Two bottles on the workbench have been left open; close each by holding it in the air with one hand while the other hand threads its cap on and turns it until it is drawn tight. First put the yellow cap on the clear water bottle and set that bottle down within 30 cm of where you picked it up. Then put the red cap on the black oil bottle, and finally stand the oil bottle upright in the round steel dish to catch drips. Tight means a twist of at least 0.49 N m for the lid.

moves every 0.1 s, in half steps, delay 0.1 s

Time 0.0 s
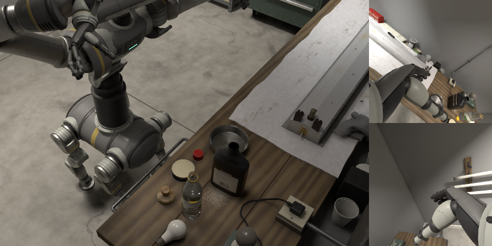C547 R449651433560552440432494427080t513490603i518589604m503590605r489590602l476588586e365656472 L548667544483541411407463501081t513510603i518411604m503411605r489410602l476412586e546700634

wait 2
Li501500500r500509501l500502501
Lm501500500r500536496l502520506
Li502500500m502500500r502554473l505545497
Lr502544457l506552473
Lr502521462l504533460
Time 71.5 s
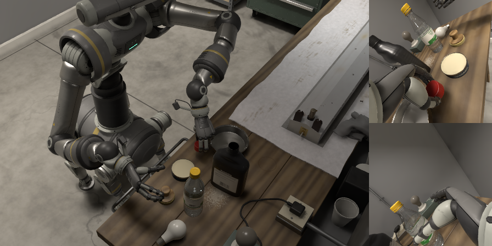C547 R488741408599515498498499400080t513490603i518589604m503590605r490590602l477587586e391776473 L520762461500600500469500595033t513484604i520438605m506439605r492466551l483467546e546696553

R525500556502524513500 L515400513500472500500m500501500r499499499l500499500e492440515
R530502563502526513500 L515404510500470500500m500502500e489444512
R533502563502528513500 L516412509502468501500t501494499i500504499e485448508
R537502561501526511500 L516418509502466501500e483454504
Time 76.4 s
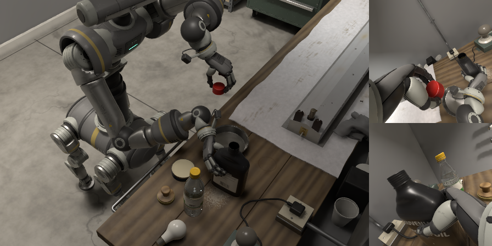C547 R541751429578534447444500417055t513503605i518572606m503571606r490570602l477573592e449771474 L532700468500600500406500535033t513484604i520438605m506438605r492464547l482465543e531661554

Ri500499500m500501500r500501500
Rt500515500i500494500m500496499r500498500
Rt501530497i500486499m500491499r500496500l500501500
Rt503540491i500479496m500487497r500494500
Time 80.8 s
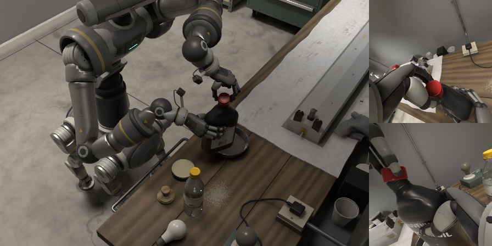C547 R535735462587533538540499409051t508506604i516569605m502570605r489570602l477574592e421765455 L537708464501600500400501501033t514484604i519438605m505439604r492464547l482465543e526666543

L497510500500534503500
L497510500502552501500i498521494e531500538
R499492502 L497510500502576501500e545506555
L499508502500594503500e557520563
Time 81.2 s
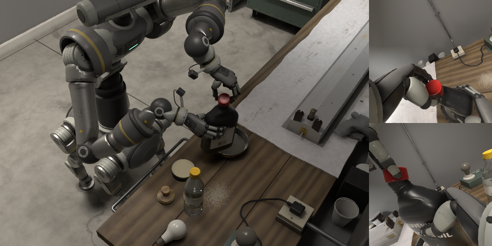C547 R535735462587533537540499408051t507506604i516570605m502570605r489571602l477574592e422766455 L537708463501600500405501531031t518482604i518438605m504440604r492464547l482465543e530666548

L499508502500600503500t496465485e558534561
L500510500502602501500t494465485i500522493m501515495e553546552
L500506497500604500500e546556538
L501504498499602502500
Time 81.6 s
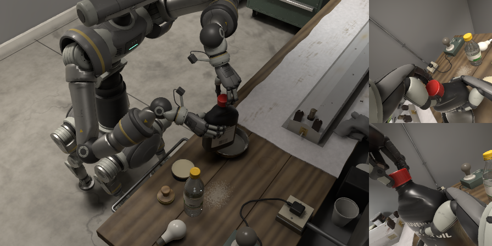C547 R535734462587532538540498408051t509506604i516570605m503570605r489570602l477574592e422766455 L537709463500600500451500587031t514483604i520438605m504440605r492464547l482465543e542671560

Rt505539491i501479496m501487497r500495499 L501504498499600502500i498519495
L501504498500598500500t503469489i497516496m500514495r500500499
L501502498498600499500t505470490i497515496e502550467
L498500499500602500500t505471490m500513495
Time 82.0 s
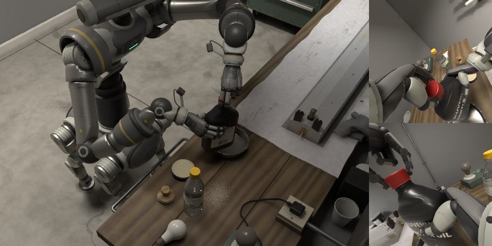C547 R535735462587532538540499409051t509506604i516570605m503570605r489570602l477574592e422765455 L537710463500600500522500598031t509483604i520439605m505439605r492464547l482465543e548685561

L500500497500602500500i498515496
L498502496499598502500
L496502499499564502500t504468489i498516496m499514495
Lt504464486i498518495m499516494
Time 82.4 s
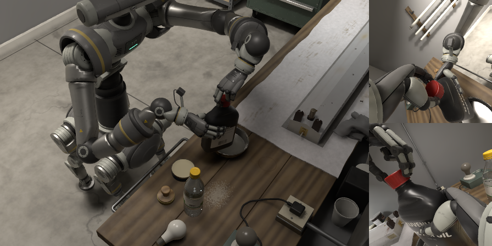C547 R535735462587532538540499409051t509506604i516570605m503570605r489570602l477574592e422765455 L537710462499600500580501560032t511483604i520439605m506439605r492464547l482465543e542691547

L500500503500506500500i498519494m499517493
Lt505464485
Rt504538491r501494500 L498502499
Lt503471490i498515496m500513495
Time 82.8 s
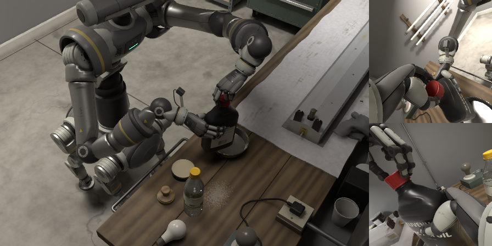C547 R535735462587532538540499409051t509506604i516570605m503570605r489571602l477574592e422765455 L537710463499600500583501555031t512483604i521439605m505440605r492464547l482465543e539691544

Lt501488498i499506499m500505499
Lt499500500i500499500m499500500
Lt499500500m499499500
Lt499500500i500499500m500499500
